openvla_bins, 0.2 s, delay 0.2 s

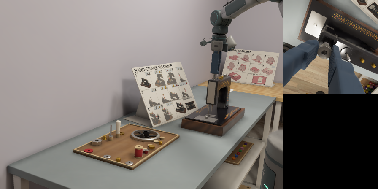R 351 -110 1643, -6 97 23, 35 -19 92, 24. Base. Camera 521, 5 -97 -23

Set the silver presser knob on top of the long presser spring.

129 128 127 125 156 134 61 128 128 128
